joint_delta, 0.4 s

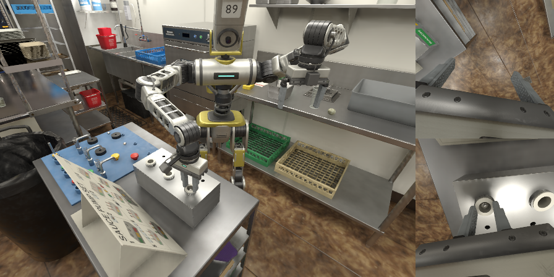R joints 94 22 -104 59 -80 82 70, 575 -166 137, 0 0 -100, -57 -82 0, 31. L joints 133 37 -113 86 123 -97 44, 452 199 372, 0 0 -100, 0 100 0, 110. Torso joints 465. Base. Camera 1055 -130 646, -83 4 -55, 5 100 0

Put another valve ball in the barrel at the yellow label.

R507510501515501504504501 L500500500501500500501500 B500500500
